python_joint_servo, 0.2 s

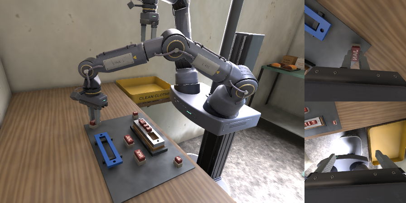R joints -31 5 1 92 -17 93 33, 351 -134 1202, 0 0 -100, 0 -100 0, 110. L joints -22 73 -10 43 -10 71 61, 636 15 897, 0 0 -100, 63 -78 0, 19. Torso joints 536. Camera 690 661 1295, -40 -81 -43, -91 41 7
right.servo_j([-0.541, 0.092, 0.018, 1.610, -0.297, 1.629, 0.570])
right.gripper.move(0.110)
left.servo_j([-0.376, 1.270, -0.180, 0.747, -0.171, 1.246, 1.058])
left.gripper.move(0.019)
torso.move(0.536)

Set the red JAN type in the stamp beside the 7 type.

left.servo_j([-0.382, 1.236, -0.177, 0.784, -0.180, 1.238, 1.027])
left.gripper.move(0.000)
